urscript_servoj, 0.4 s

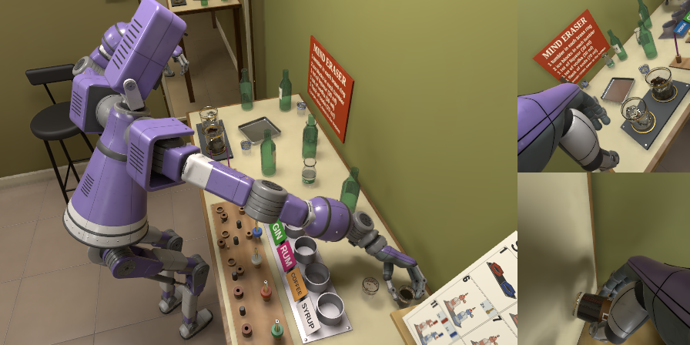R joints 94 76 -105 46 30 -48 39, 325 -851 43, -56 -66 -50, 76 -65 0, 35, tips 16 21 124, 21 71 125, 4 71 125, -13 69 122. L joints 89 78 -32 109 109 -86 -20, 430 310 271, 0 0 -100, -61 79 0, 40, tips 15 -19 125, 24 -74 125, 6 -75 125, -10 -40 66. Torso joints 419. Base. Camera -255 -922 956, 49 54 -69, 71 -70 -4
servoj([1.6473, 1.3316, -1.8327, 0.8056, 0.5202, -0.8351, 0.6766]) # right
rq_move(161) # right
set_thumb([0.016, 0.021, 0.124]) # right
set_index([0.021, 0.071, 0.125]) # right
set_middle([0.004, 0.071, 0.125]) # right
set_ring([-0.013, 0.069, 0.122]) # right
servoj([1.5503, 1.3655, -0.5519, 1.8965, 1.8963, -1.5057, -0.3522]) # left
rq_move(148) # left
set_thumb([0.015, -0.019, 0.125]) # left
set_index([0.024, -0.074, 0.125]) # left
set_middle([0.006, -0.075, 0.125]) # left
set_ring([-0.010, -0.040, 0.066]) # left
set_torso([0.419])
set_base([0.000, 0.000, 0.0000])

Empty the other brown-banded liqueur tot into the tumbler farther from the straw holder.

servoj([1.7204, 1.4338, -1.7972, 0.9677, 0.4719, -0.8827, 0.6112]) # right
rq_move(200) # right
set_thumb([0.017, 0.044, 0.118]) # right
set_index([0.020, 0.057, 0.122]) # right
set_middle([0.004, 0.064, 0.124]) # right
set_ring([-0.012, 0.065, 0.121]) # right
servoj([1.5487, 1.3685, -0.5512, 1.8974, 1.8985, -1.5040, -0.3536]) # left
rq_move(147) # left
set_thumb([0.014, -0.019, 0.125]) # left
